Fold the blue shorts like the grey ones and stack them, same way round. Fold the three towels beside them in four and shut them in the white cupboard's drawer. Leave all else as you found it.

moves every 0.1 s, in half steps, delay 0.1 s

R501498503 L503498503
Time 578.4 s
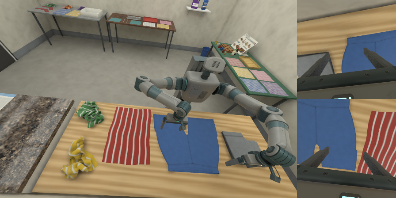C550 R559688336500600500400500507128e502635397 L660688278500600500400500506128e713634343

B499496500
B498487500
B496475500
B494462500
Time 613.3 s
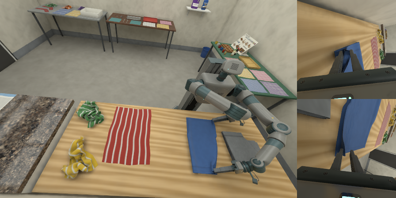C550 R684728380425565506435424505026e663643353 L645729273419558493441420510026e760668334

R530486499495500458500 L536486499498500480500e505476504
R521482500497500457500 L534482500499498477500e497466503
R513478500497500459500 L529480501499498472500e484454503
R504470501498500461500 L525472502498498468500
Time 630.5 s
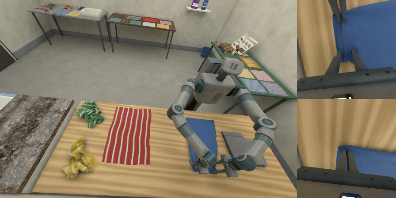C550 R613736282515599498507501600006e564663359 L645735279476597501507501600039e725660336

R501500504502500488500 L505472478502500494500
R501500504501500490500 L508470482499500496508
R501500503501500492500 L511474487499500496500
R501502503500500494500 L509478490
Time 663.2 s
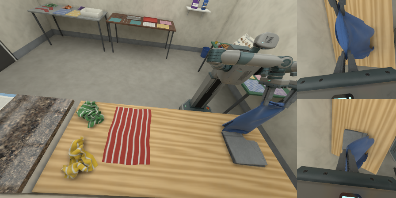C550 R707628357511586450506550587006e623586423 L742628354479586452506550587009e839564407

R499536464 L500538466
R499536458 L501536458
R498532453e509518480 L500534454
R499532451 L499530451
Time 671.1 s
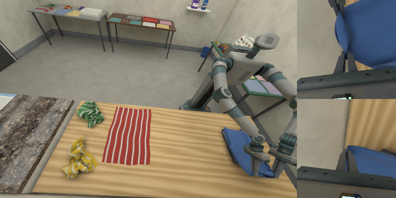C550 R701706266509569428505572569006e653641387 L736706263477568430505572569009e804633373

R517496518 L517496520 B506494500
R519496519 L518498521 B507494500
R521498519 L520498521 B508493500
R522498522 L522498522 B508493500
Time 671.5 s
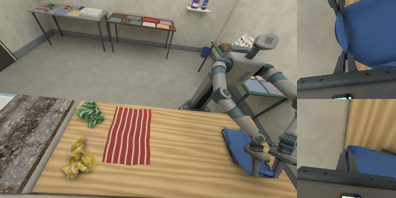C550 R701706266509569428505572569006e650640385 L736706263477568430505572569009e805631371

R524498525 L524498525e525486502 B509492500
R525496527 L525498527 B509491500
R527496528 L529496528 B510491500
R527498528 L526498530 B510490500
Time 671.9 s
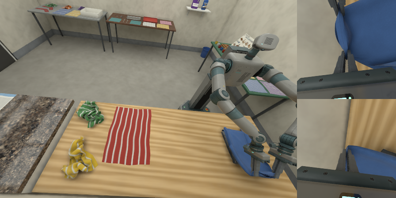C550 R701706266509568428505572569006e645640382 L736706263477568430505572569009e807628368

R531498529 L530496531 B511490500
R530498531 L530498531 B511490500
R529498533 L531498533 B512490500
R531496533 L533498534 B512489500
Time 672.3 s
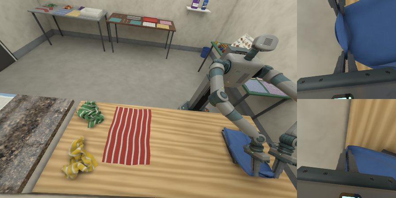C550 R701706266509569428505572569006e641640378 L736706263477568430505572569009e809626364

R533496534 L533498534 B512488500
R533498534 L533498534 B512488500
R535498535e512494495 L533498534 B513488500
R535498535e512496495 L532498536 B513488500
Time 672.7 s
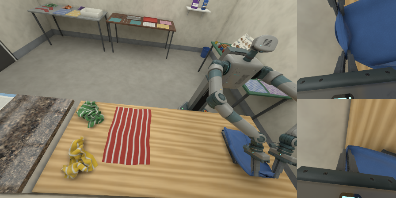C550 R700706266509568428505572569006e635640373 L736706263477568430505572569009e811624360

R535498535 L535498535 B513488500
R535498535 L534498536 B513488500
R532496536 L534496536 B513488500
R535496535 L534498536e535496509 B513488500
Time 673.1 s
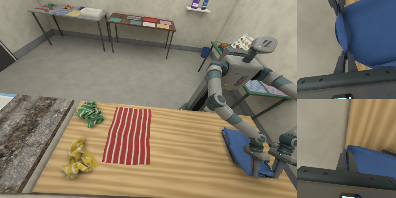C550 R701706266509568428505572569006e631639368 L736706263477568430505572569009e813623357

R532496536 L533498534e534492511 B513489500
R535498535 L535498535 B513489500
R533498534 L533498534 B512488500
R533498534 L533498534 B512488500
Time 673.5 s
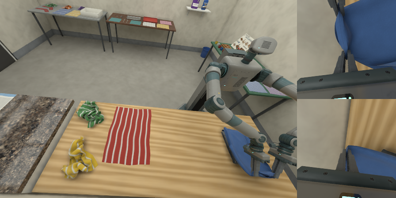C550 R701706266509568428505572569006e627639362 L736706263477568430505572569009e815622354

R529498533 L531496533 B512489500
R529496533 L529496533 B512490500
R530498531 L530498531 B511490500
R530498531 L530498531 B511490500
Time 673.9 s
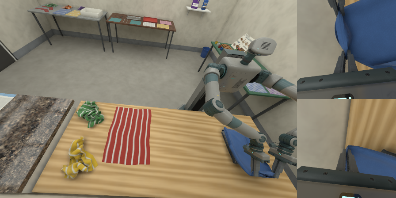C550 R701706266509568428505572569006e623639357 L736706263477568430505572569009e816622351

R528498530 L526498530 B510490500
R527498528 L525498527 B510491500
R523498526 L523498526 B509491500
R524496525 L524498525 B509492500
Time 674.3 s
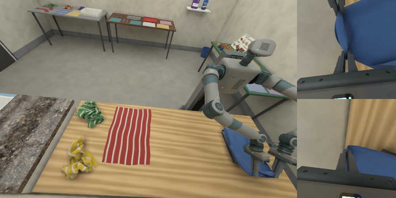C550 R701706266509568428505572569006e621640352 L736706263477568430505572569009e817622349

R522498524 L522498524 B508492500
R520496521 L520496523 B507493500
R518498521 L518498521 B507494500
R517496520 L517496520 B506495500
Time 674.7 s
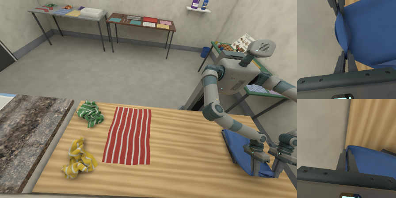C550 R701706266509568428505572569006e619640348 L736706264477568430505572569009e818622348

R515498518 L514498515 B505495500
R512498514e516496495 L512498514 B504495500
R510498514e514498496 L510496514 B504496500
R507496511 L507496511 B504497500
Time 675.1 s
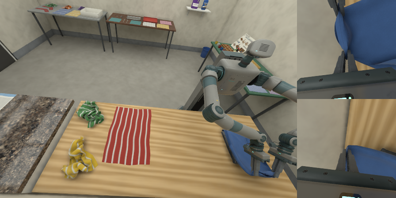C550 R701706267509569428505572569006e618640346 L736706264477568430505572569009e819622348

R506498508 L506498508
R504498506 L504500506 B501499500
R503498505
L503496505
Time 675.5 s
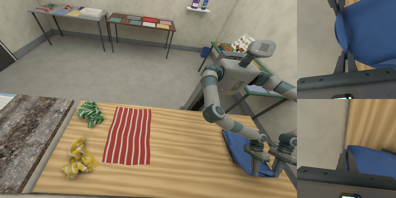C550 R702706267509569428505572569006e618639344 L737706264477568430505572569009e819622347

hold
hold
hold
R497506497503500499500 L497508497504500499500
R497516491509500499500 L497518491509500499500
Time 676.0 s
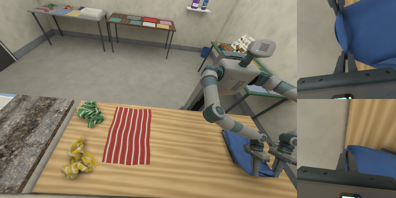C550 R702706267509569428505572569006e618639344 L737706264477568430505572569009e820622348

R496532480515500499500 L495534482515500499500
R494546473520500498500 L494546473520500498500
R495554471523500499500 L495554471524498497500e446508472
R495558471524500497500 L495556471524498497500e448522473
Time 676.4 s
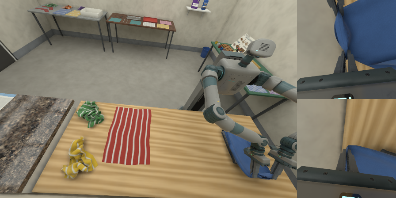C550 R701711263509574434506566575006e620640344 L737712261478574436506566575009e816621345

R495556475526500498500 L496556473526498498500e452536474
R497558478526500498500 L497556478526500498500e459546478
R496558480530500497500 L498556480530500497500e449546475
R497558482535500497500 L497556482532500498500
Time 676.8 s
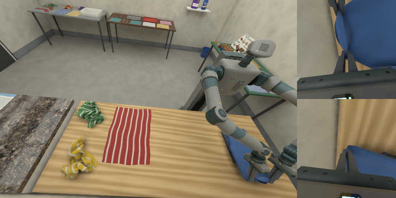C550 R700721259510583445506555584006e625644343 L736721257479583448506554584009e809625342

R498552487535500497500 L496552486534500499500
R499548491532500498500 L495546490532500500500
R497538495526500498500 L495538496526500498500
R501526498520500498500 L496528499519500500500
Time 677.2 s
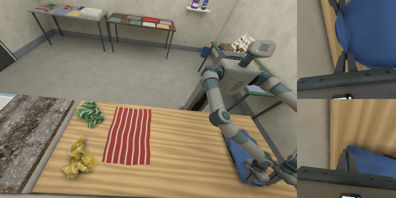C550 R700730256511592462507538592006e633648342 L736730254480591464506538592009e801632338

R499516502 L497516501511500499500
hold
hold
hold
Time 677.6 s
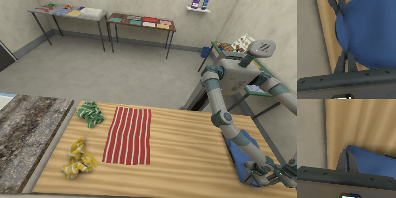C550 R700733256512594468507531595006e638651342 L736733254481593470506532595009e797636337

hold
L497498501500500500500
R497498501
R496498501
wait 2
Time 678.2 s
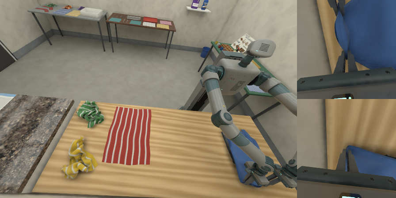C550 R700733256511594468507532595006e638651342 L736733253481594470506531595009e796637337

hold
L500488500502500501526
L501474498502500501538
Re508504501 L501440503504502499500e494472498
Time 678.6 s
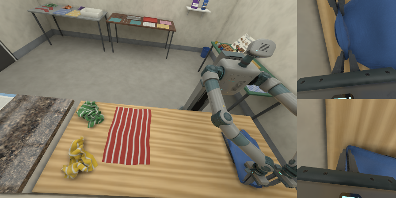C550 R700733256512594468507532595006e638651342 L736733253481594470506531595016e796637337

L501408511506502500511e500448500
L501398523507500498500e506442502
L500408538509500497512e511448506
L501430561511500497500e523452512
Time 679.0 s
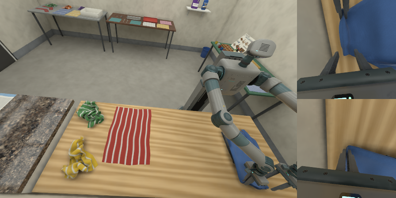C550 R700733256511594468507532595006e638651342 L736722254480594473507529596058e797630337

L504442583514500496511
L505454607514500496500
L505460626514500496508e548448526
L505468638514500496500
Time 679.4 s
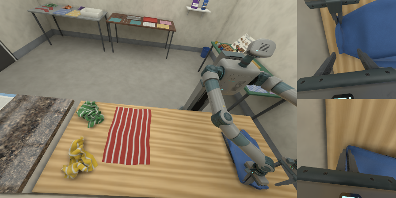C550 R700733256511594468507531595006e638651342 L737712265482596479507522597081e803621340

L504476642514498496504
L501484639515498494500
L499492632515500494504e525472519
L495500627515500494500e517476514
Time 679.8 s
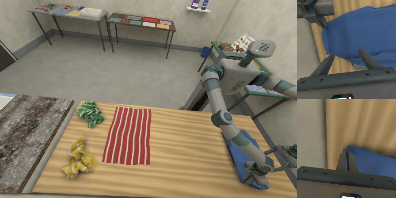C550 R700733256511594468507532595006e638651342 L737707286484598485507516598093e812613345

L491504625515500494500e508480509
L485508623515500494500e501486504
L483512623515500494503e494492500
L480516613515500494500e489494496
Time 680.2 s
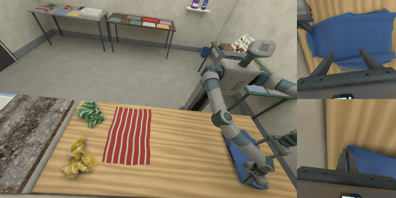C550 R700733256511594468507532595006e638651342 L736708305487599492507509599097e815608348

L480518601513500494500
L482516582510500495500
L485514565508500496500
L491510541
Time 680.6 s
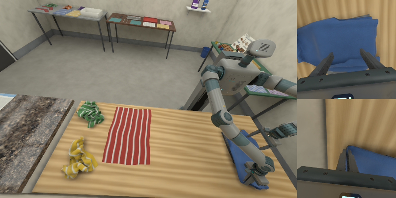C550 R700733256511594468507532595006e638651342 L734711322491600498507502600100e813607347

hold
hold
hold
hold
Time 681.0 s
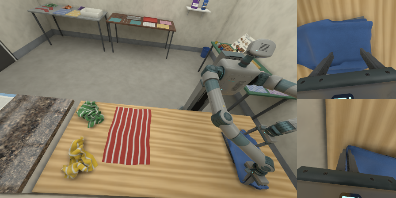C550 R700733256511594468507532595006e638651342 L733712326491600500507500600100e812608347

hold
hold
L497498501
L496498501
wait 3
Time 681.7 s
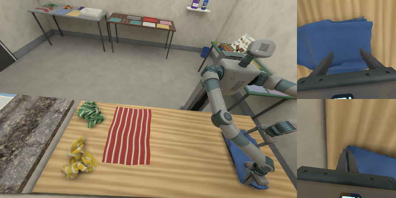C550 R700733256511594468507532595006e638651342 L732712326491600501507500600100e812608346

hold
L501510504501500498491
L501522509501500498477
L506538513499500496500
L511548516500500494493
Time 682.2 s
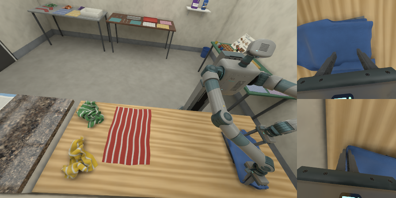C550 R700733256511594468507532595006e638651342 L732714327492600501507500600077e811608346

L517552514500500494500
L522550511500500494500e490522491
L530548505499500491500e494522492
L539544504499500491500e509534497
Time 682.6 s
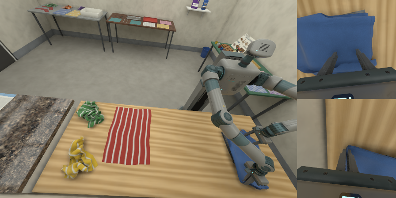C550 R700733256511594468507532595006e638651342 L735722328495600501507499600070e810612345

L546530500499500491500e528542505
L555518499e544538514
L559506498
L559500498
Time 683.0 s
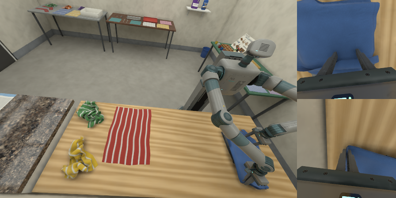C550 R700733256511594468507532595006e638651342 L743727328499600500507500600070e814617345

L561498499
L561498499e553520530
L562498497e558528534
L561498499e558524536
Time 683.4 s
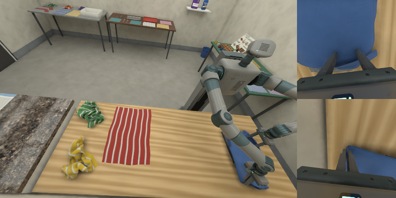C550 R700733256511594468507532595006e638651342 L752727328500600500507500600070e823619350

L561498499e550518533
L561498499
L560498496
L562500497
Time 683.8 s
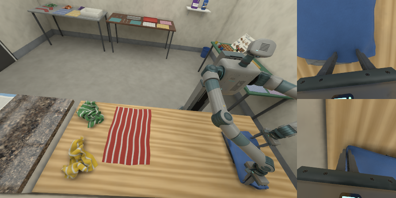C550 R700733256511594468507532595006e639650342 L762727327499600500507500600070e832622356

L562500497
L562500497
L563498495
L563492495
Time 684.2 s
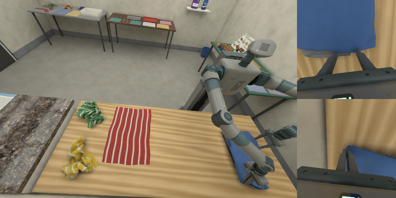C550 R700733256511594468507532595006e639650342 L772728326500600500507500600070e839623362

L559486492e538514538
L554478490e536514537
L537472489
L518466489
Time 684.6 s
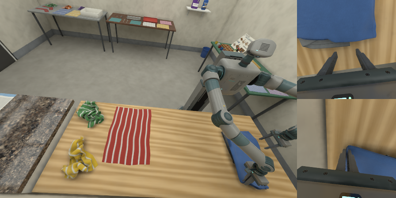C550 R700733256511594468507532595006e639651342 L782726325500600500507500600070e846624368

L502460488
L494454485
L486448485
L482442484
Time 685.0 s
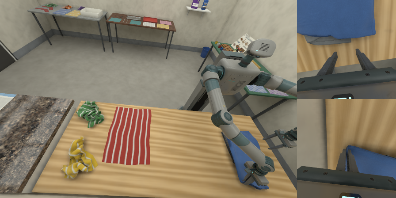C550 R700733256511594468507532595006e638651342 L783720322500600500507500600070e847623370

L474440483
L471444484
L472452489
L476462490
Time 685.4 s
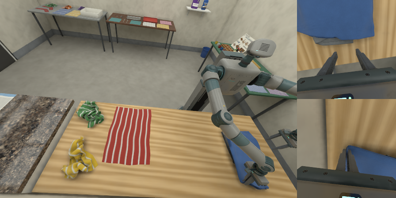C550 R700733256511594468507532595006e638651342 L780712320500600500507500600070e845619368

L483474494
L490486499
hold
hold
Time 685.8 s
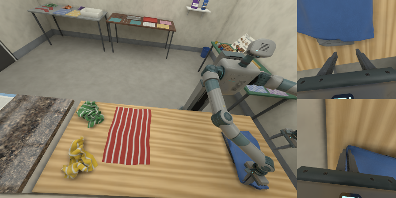C550 R700733256511594468507532595006e638651342 L777708318500600500507500600070e843617367

hold
R497498503501498498500 L492498491500494500500e490494491
L488498479497486501497e482494484
R497498503501498496500 L479498460497474503500
L473498447497464503496
